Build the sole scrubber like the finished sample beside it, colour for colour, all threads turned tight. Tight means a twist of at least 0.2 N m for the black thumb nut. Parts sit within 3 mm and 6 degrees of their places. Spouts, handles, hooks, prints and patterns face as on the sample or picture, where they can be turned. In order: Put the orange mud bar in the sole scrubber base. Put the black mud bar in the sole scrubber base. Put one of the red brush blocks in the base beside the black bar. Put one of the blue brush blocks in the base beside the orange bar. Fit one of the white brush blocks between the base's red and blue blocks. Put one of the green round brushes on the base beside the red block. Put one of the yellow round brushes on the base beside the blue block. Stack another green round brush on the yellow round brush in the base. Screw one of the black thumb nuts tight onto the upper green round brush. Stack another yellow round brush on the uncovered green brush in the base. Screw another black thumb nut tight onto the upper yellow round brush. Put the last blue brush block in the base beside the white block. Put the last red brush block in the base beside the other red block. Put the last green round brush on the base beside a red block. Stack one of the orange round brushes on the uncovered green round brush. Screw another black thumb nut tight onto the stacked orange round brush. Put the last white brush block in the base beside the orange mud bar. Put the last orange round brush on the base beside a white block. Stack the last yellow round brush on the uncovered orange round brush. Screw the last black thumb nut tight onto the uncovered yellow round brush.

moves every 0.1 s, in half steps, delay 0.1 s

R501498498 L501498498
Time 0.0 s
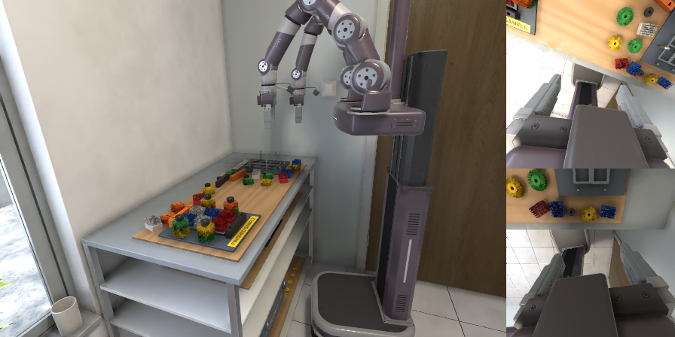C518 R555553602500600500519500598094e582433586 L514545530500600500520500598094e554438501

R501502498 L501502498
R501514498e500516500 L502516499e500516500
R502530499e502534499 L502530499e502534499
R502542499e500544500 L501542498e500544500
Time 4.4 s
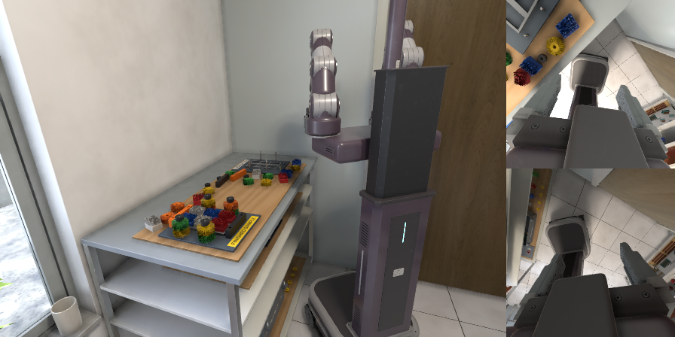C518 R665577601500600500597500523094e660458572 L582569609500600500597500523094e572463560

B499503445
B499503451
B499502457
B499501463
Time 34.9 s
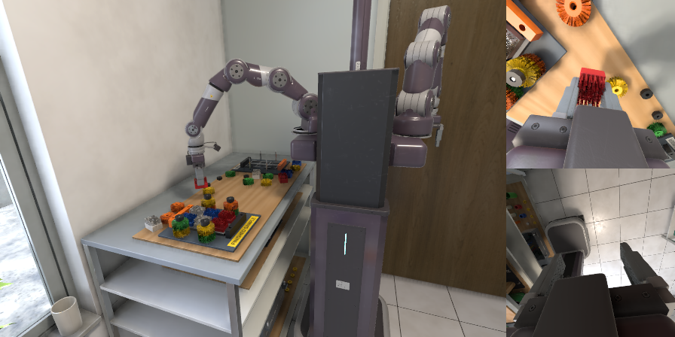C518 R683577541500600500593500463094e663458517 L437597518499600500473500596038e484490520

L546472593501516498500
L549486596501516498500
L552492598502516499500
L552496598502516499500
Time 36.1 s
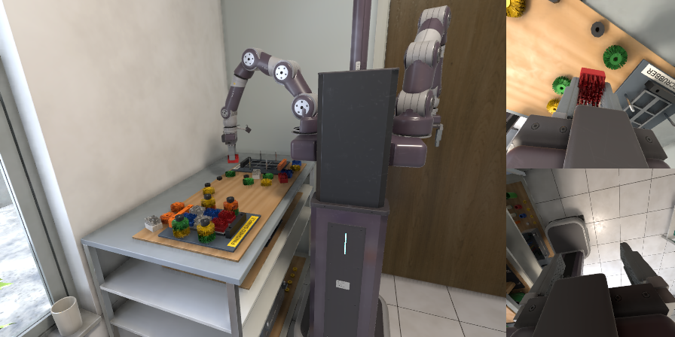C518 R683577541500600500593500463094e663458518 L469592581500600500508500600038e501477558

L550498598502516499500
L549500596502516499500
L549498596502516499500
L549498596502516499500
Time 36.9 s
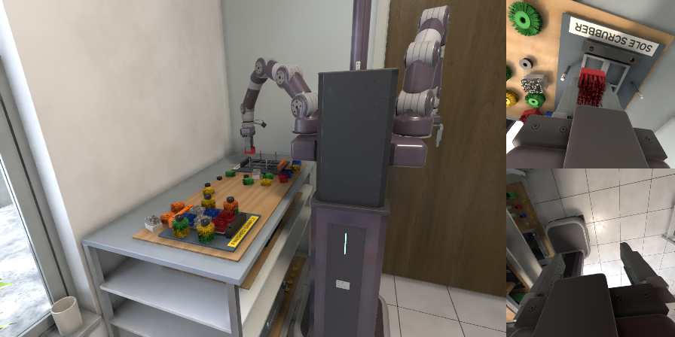C518 R683577541500600500593500463094e663458517 L490593624500600499531500595038e515485582

L531546560502510499500
L517546531
L507528511
L504508501
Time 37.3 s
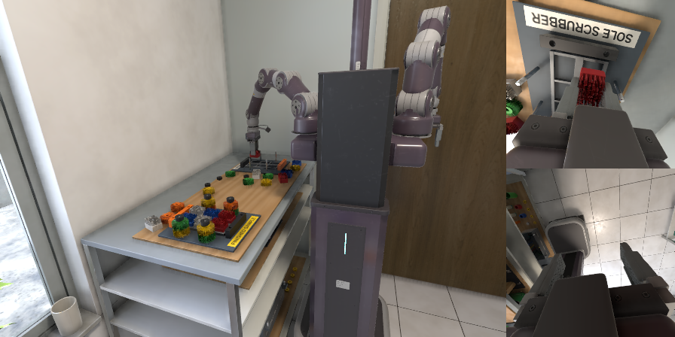C518 R683577541500600500593500463094e663458517 L496603635501600499536500593038e518496591

L502498499502502499500
hold
hold
hold
hold
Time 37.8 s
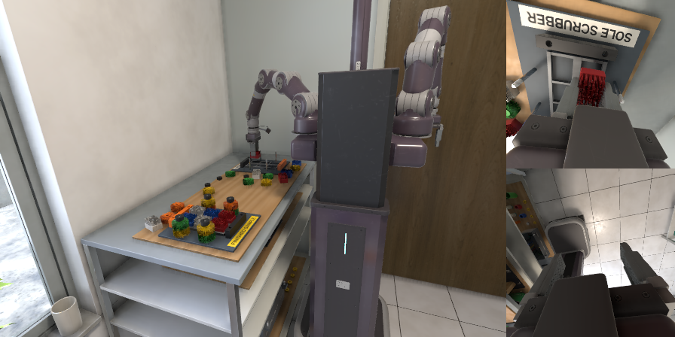C518 R683577541500600500593500463094e663458517 L496603636501600500537499593038e518498591

L501496496
L500496494
hold
hold
hold
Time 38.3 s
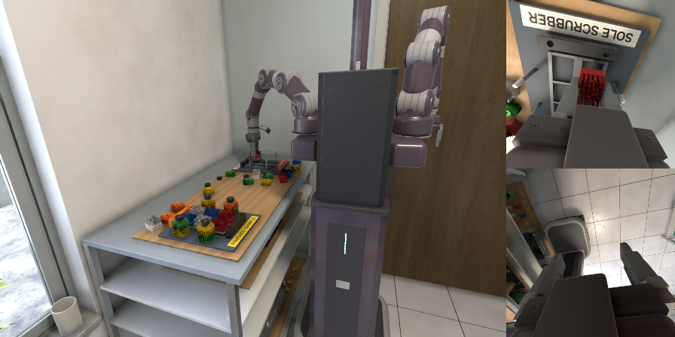C518 R683577541500600500593500463094e663458517 L496603635501600500537499593038e518497591

L499518498
L500536500501498502500
L502530499
L501516498
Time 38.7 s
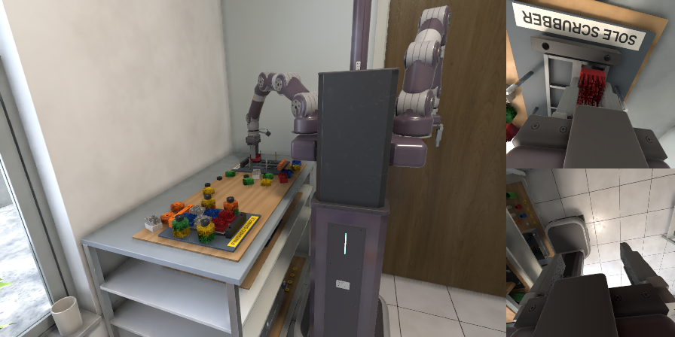C518 R683577541500600500593500463094e663458517 L496608636500600500536500593038e518501592

L501510496
L501510498
L501512498
L501518498
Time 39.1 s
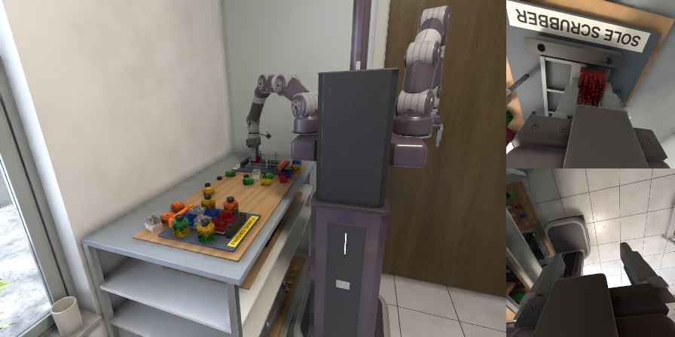C518 R683577541500600500593500463094e663458517 L496611636500600501536500593038e517503593

L501526498
L501532498
L499530498
L499526498
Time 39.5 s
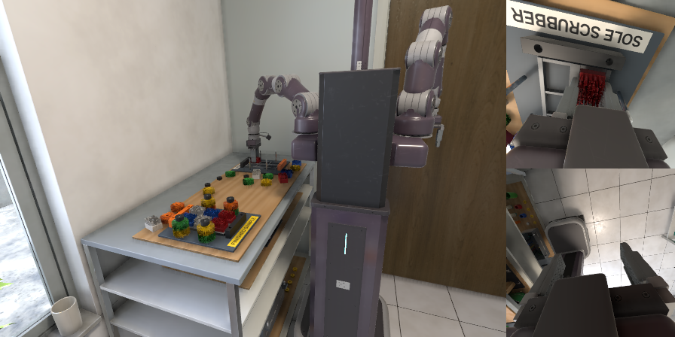C518 R684577540500600500593500463094e663458518 L496613636500600500536499593038e517505593

L499514496
L499504496
L499502496
hold
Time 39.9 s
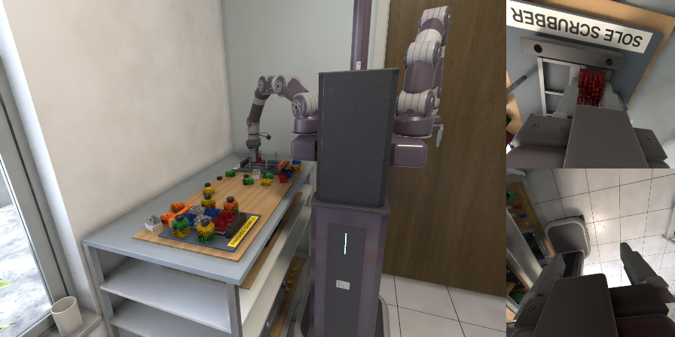C518 R683578541500600500593500463094e663458518 L496613636500600500536499593038e517505593

hold
L499502498500500500510
L499502498500500500505
hold
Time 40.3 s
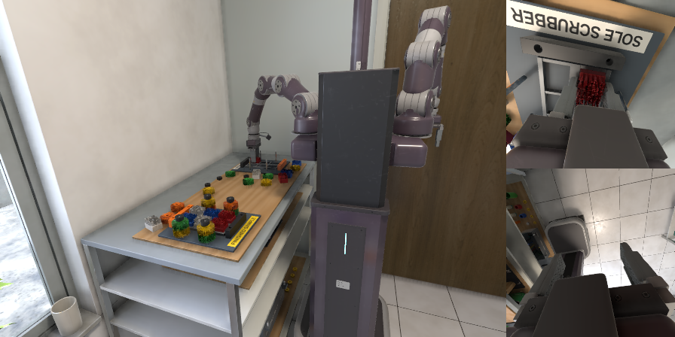C518 R683577541500600500593500463094e663458517 L496613636500600500536500593046e517505593

hold
hold
hold
L501496498
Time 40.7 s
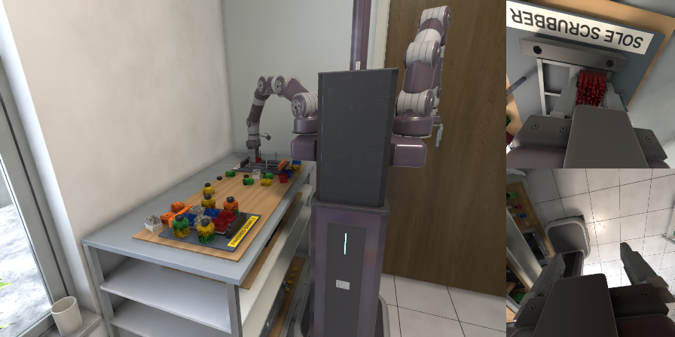C518 R683577541500600500593500463094e663458517 L496613636500600500536500593043e517505593

L501492498
L501470498
L505444496
L528434490500492500500
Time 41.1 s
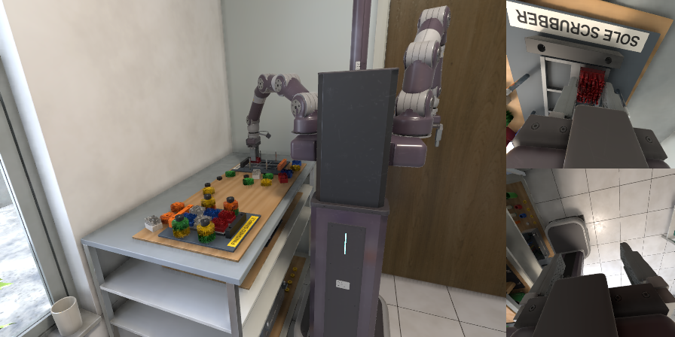C518 R683577541500600500593500463094e663458517 L496609636500600500536500593043e517503593

L556438485500484500500
L575456479500480500500
L587474476498476501511
L593486475498474499500
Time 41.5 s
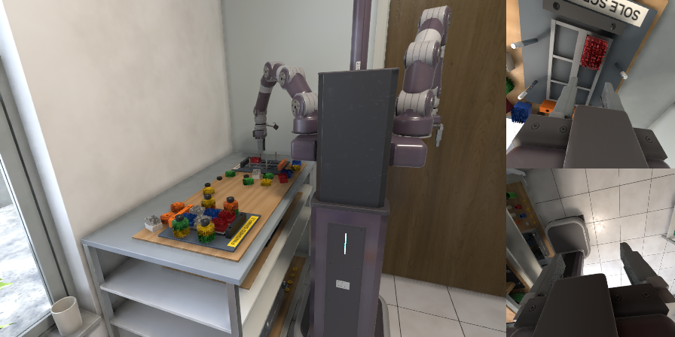C518 R683577541500600500593500463094e663458517 L509598632500600501524499597044e525490589

L593492475499474498500
L594496474500474500500
L594500474500474500500
L593504475499474498500
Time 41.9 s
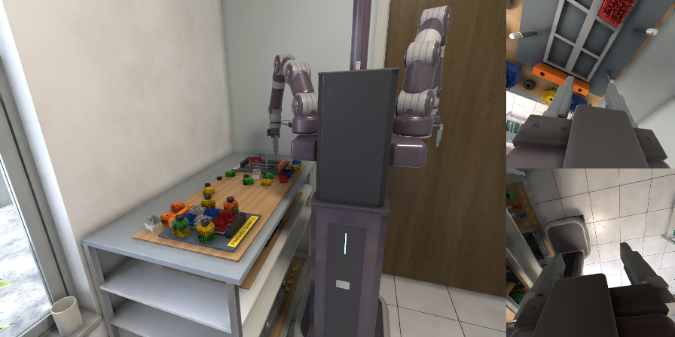C518 R683577541500600500593500463094e663458517 L532596627499600501502499600054e540482588

L593510475499476498500
L589520476499476498500
L581532478499476498500
L558540484499484498500
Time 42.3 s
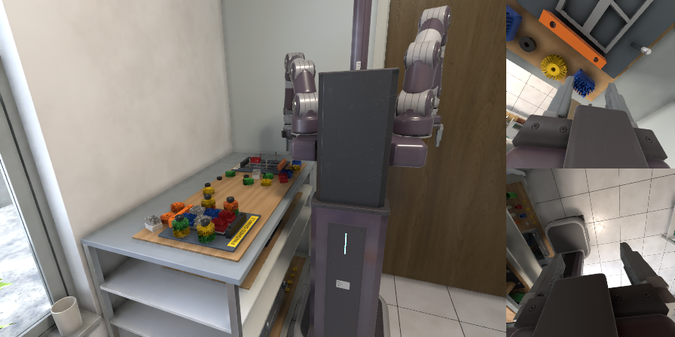C518 R683577541500600500593500463094e663458517 L549600622499600500486500599054e548482588

L532540489500484500500
L513526494500450500500
L503508497500412500500
L501500498500396500500
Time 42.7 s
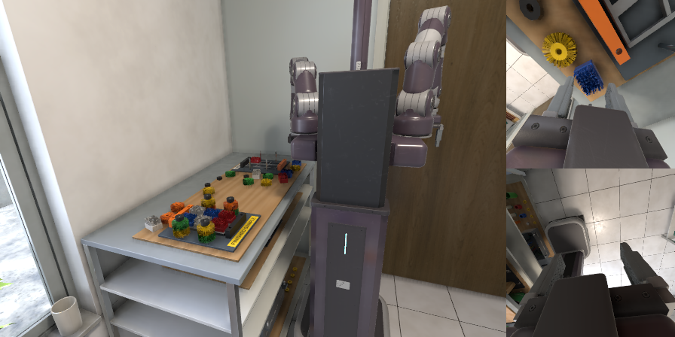C518 R684577541500600500593500463094e663458517 L555607621499600500456500590054e554487591

L501498498502400499500
L499498498502438499500
hold
hold
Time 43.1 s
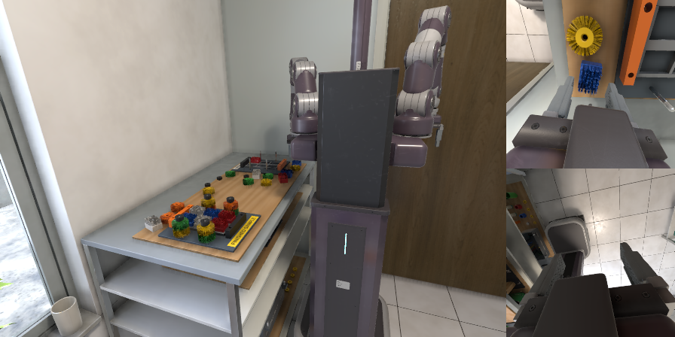C518 R683577541500600500593500463094e663458517 L555607621500600500414500551054e554487591

hold
Re499500498 L501514498e502510514
L503528497500500500500
L501532498
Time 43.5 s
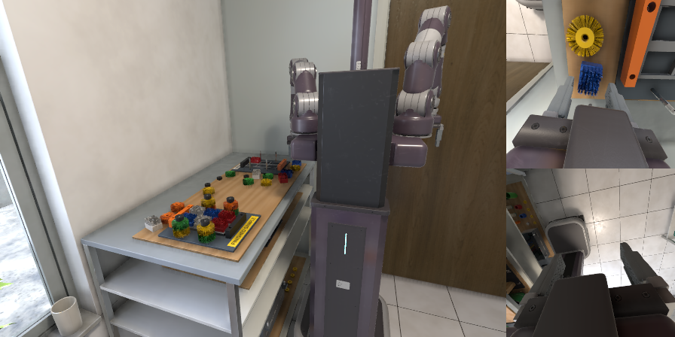C518 R683577541500600500593500463094e662458517 L556609620500600500414500551054e554488592

L499530498
L499520498
L499510498
L499504496
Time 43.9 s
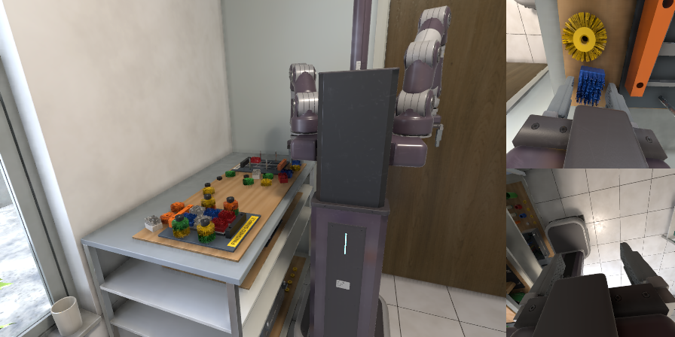C518 R683577541500600500593500463094e662458517 L556615621500600500414500551054e554493595

hold
hold
L499498498500500500460
L499498498500500500460
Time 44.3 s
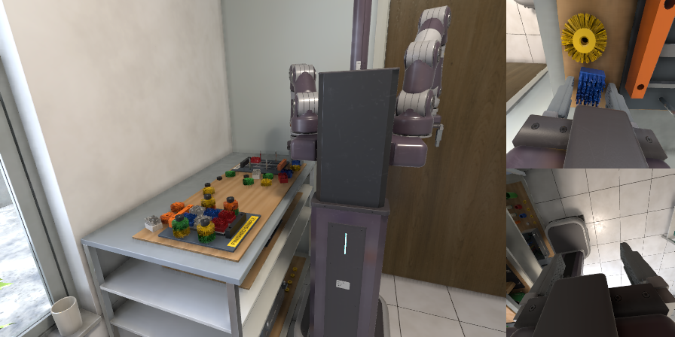C518 R683577541500600500593500463094e662458517 L556616620500600500414500551049e554494595

L499498498500500500462
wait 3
L499472498
L494446500
L472436504500504500500
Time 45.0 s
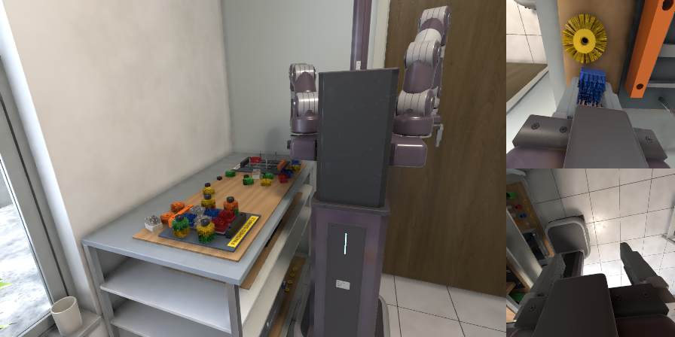C518 R683577541500600500593500463094e662458517 L556613620500600500414500551038e554492594

L449440504500508500500
L429458507500510500500
L417480508500512500500
L411494510501514502500
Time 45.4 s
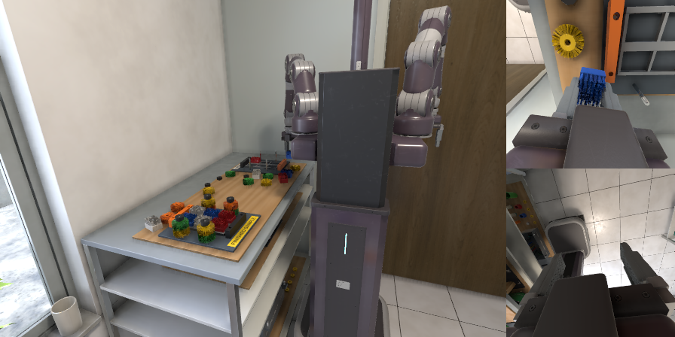C518 R684577541500600500593500463094e662458517 L546601621500600500417500556038e547483589

L413502509501514502500
L431508506501510502500
L451512503501514502500
L476508503501550502500
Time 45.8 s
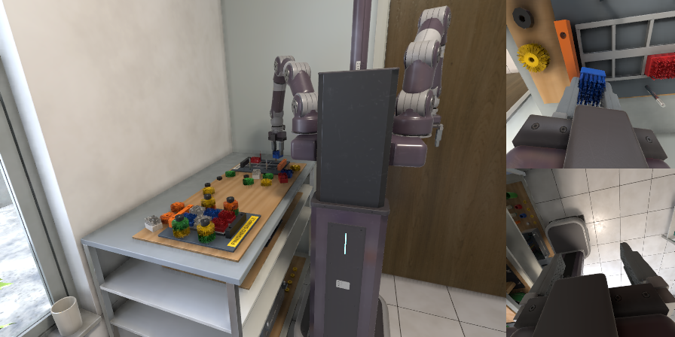C518 R683577541500600500593500463094e662458517 L528602624500600500422500563038e536485589

L494502500500588500500
L499498498500606500500
L499498498500608500500
L501498498500606500500
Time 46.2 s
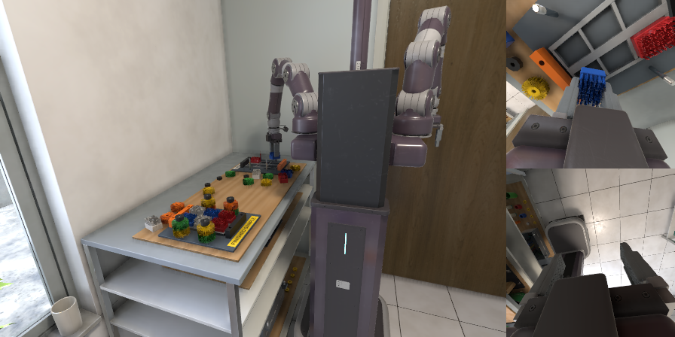C518 R683577541500600500593500463094e662458517 L524603624500600500469500595038e534486590

L501498498499598498500
L499498498499562498500
L499498498500522500500
hold
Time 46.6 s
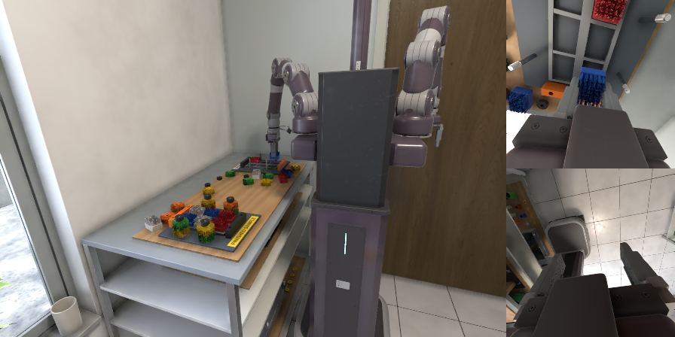C518 R683577541500600500593500463094e662458517 L524603624500600500535500594038e534486590

hold
L501520498
L501540498
L499532498502502499500
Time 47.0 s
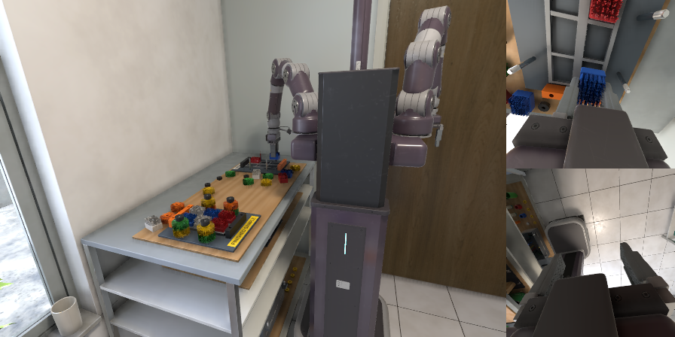C518 R683577541500600500593500463094e662458517 L525605624500600500537500593038e534488590

L500516500
L499510498
L501510498
L501512498
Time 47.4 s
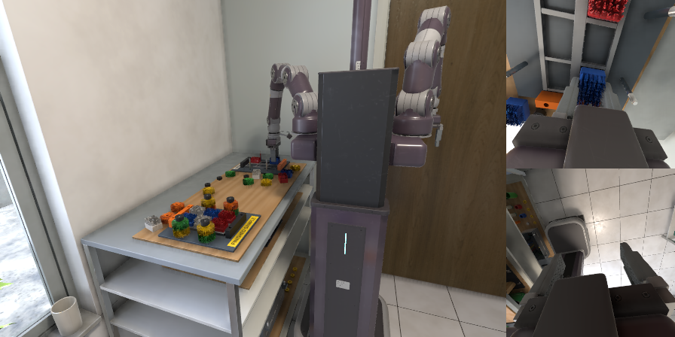C518 R683577541500600500593500463094e662458517 L524611624500600500538500593038e533492592

L501520498
L501528498
L499534498
L499532498
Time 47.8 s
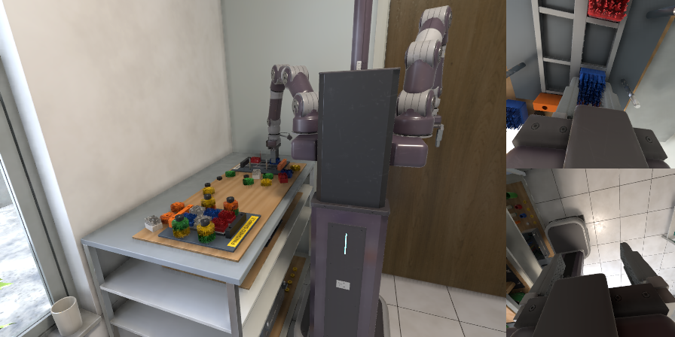C518 R684577540500600500593500463094e663458517 L525612624500600501538499593038e533494593

L499528498
L499516498
L499506498
L499504498
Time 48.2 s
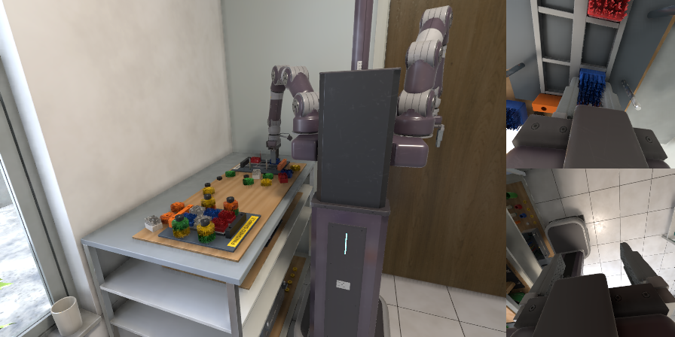C518 R684578540500600500593500463094e663458517 L525613624499600500537500593038e533494593

hold
L499502498
hold
hold
hold
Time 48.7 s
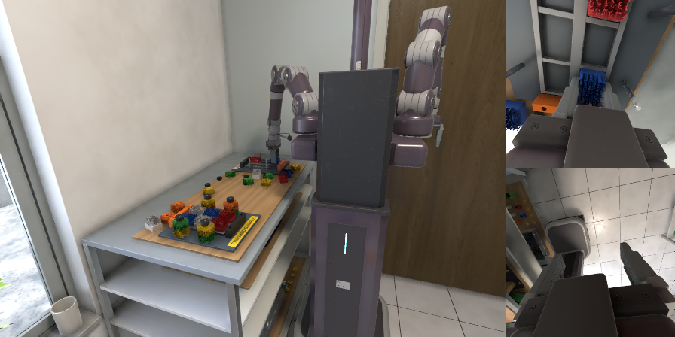C518 R684577541500600500593500463094e662458517 L525613624499600500538500593038e533494593

L499500498500500500510
L499500498500500500505
hold
hold
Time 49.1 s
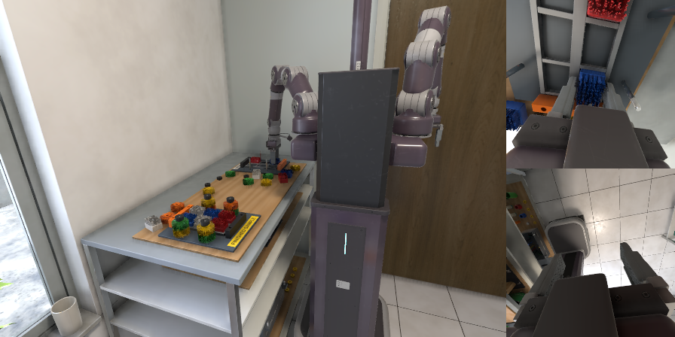C518 R683577541500600500593500463094e662458517 L524613624499600500538500593043e533494593

hold
hold
hold
L501466498
L498432494
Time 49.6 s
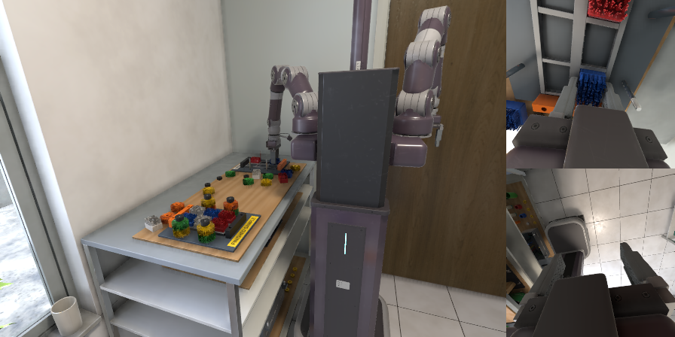C518 R683577541500600500593500463094e662458517 L525612624499600500537500593043e533494593

L488414480500506500500
L475414461499514498500
L460430438499520498500
L449454421498526501503
